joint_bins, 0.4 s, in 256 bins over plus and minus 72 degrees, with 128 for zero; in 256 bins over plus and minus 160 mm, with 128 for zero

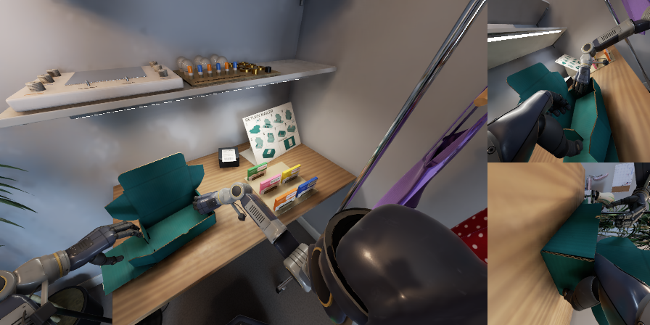R joints 36 23 -43 80 60 -58 -117, 582 -117 28, 75 7 -66, -11 99 -2, 4, tips 11 37 123, 21 56 124, 4 56 125, -12 57 121, -28 55 109. L joints -2 24 28 96 53 -105 -68, 479 148 129, 18 -38 -91, -39 82 -42, 62, tips 15 -8 124, 21 -85 125, 4 -85 126, -12 -87 121, -27 -88 109. Torso joints 580. Base. Camera 103 -43 651, 66 -40 -64, -52 -86 0

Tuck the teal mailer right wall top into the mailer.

129 125 128 133 123 128 133 2 128 130 127 128 127 128 128 127 128 128 128 128 128 128 128 127 127 127 129 129 128 127 166 128 128 128 128 128 128 128 128 128 128 128 128 128 128 128 128 128 128 128
